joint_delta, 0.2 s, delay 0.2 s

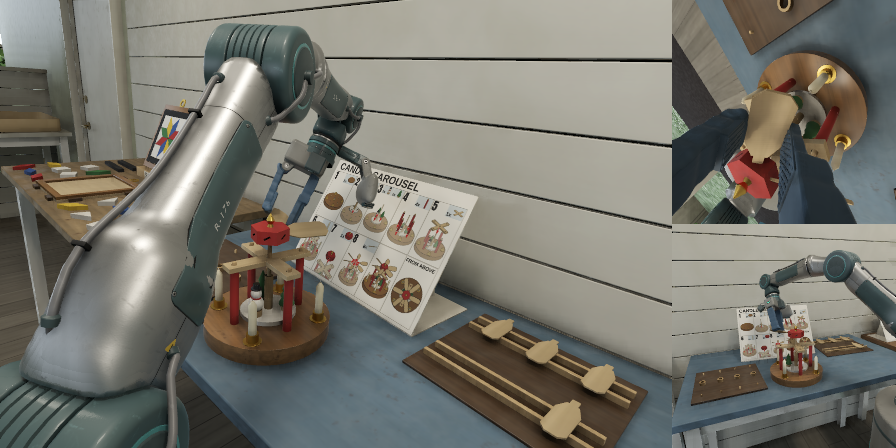R joints -13 43 61 15 106 161, 564 190 194, -53 12 -84, 43 -82 -39, 34. Torso joints 59. Base. Camera -73 -248 442, 84 44 -31, 48 -87 7

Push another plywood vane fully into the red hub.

R503472549497480493492 B500500500
